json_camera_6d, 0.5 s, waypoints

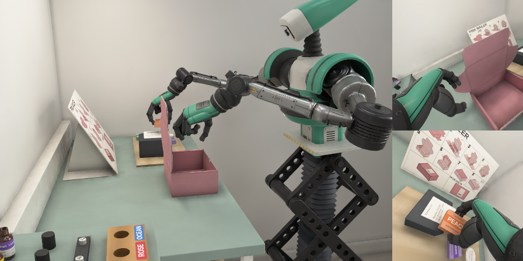R -154 -39 1677, 0 97 26, -100 0 -3, 47, tips 15 14 124, 24 77 125, 7 77 125, -10 43 56, -22 42 51. L -11 15 1139, -14 80 58, 99 13 6, 44, tips 14 -18 124, 24 -76 125, 6 -76 125, -10 -40 67, -21 -39 60. Base. Camera 1377, -1 -97 -25
{"right": {"position": [-0.154, -0.039, 1.677], "rotation": [0.030, 0.261, -0.965, -1.000, 0.004, -0.029], "gripper": 0.047, "thumb": [0.015, 0.014, 0.124], "index": [0.024, 0.077, 0.125], "middle": [0.007, 0.077, 0.125], "ring": [-0.010, 0.043, 0.056], "little": [-0.022, 0.042, 0.051]}, "left": {"position": [-0.011, 0.015, 1.139], "rotation": [0.029, -0.580, 0.814, 0.990, 0.128, 0.056], "gripper": 0.044, "thumb": [0.014, -0.018, 0.124], "index": [0.024, -0.076, 0.125], "middle": [0.006, -0.076, 0.125], "ring": [-0.010, -0.040, 0.067], "little": [-0.021, -0.039, 0.060]}, "base": [0.000, 0.000, 0.000]}

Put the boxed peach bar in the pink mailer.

{"right": {"position": [-0.058, -0.003, 1.539], "rotation": [0.099, 0.256, -0.962, -0.995, 0.026, -0.095], "gripper": 0.033, "thumb": [0.016, 0.026, 0.123], "index": [0.023, 0.070, 0.124], "middle": [0.006, 0.070, 0.124], "ring": [-0.010, 0.043, 0.056], "little": [-0.021, 0.042, 0.051]}, "left": {"position": [-0.012, 0.016, 1.139], "rotation": [0.028, -0.580, 0.814, 0.990, 0.128, 0.057], "gripper": 0.044, "thumb": [0.015, -0.017, 0.124], "index": [0.024, -0.076, 0.125], "middle": [0.006, -0.076, 0.125], "ring": [-0.010, -0.040, 0.066], "little": [-0.021, -0.039, 0.060]}, "base": [0.000, 0.000, 0.000]}
